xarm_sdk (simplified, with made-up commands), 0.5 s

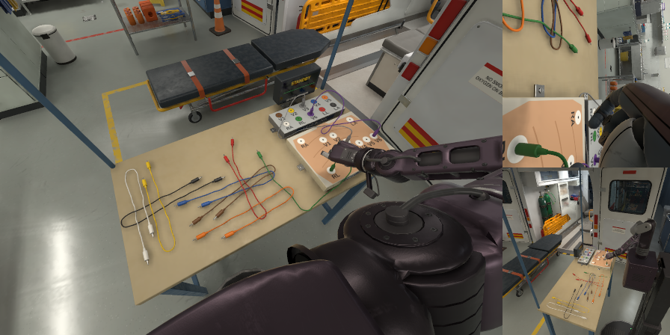R 317 -452 963, 37 -45 -81, 80 60 4, 25, tips 12 13 90, 13 63 92, 6 37 57, -8 35 51, -18 33 46. Base. Head -28 57. Camera 110 -37 1494, 48 -25 -84, -47 -88 0
arm.set_servo_cartesian([317.2, -452.2, 962.8, 177.5, 35.6, 125.4])
arm.set_gripper_position(263)
arm.move_thumb(12.1, 12.8, 90.4)
arm.move_index(13.5, 63.2, 91.5)
arm.move_middle(5.6, 37.4, 57.3)
arm.move_ring(-8.4, 34.6, 50.9)
arm.move_little(-18.3, 33.3, 46.3)
base.move(0.0, 0.0, 0.0)
head.move(-28.0, 57.1)

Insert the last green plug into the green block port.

arm.set_servo_cartesian([361.5, -423.5, 1024.6, 175.8, 7.0, 105.7])
arm.set_gripper_position(217)
arm.move_thumb(14.2, 15.6, 90.6)
arm.move_index(13.5, 62.2, 91.5)
arm.move_middle(5.6, 36.2, 62.7)
arm.move_ring(-8.4, 33.8, 55.8)
arm.move_little(-18.3, 33.3, 47.3)
base.move(0.0, -0.1, 0.0)
head.move(-27.9, 57.1)
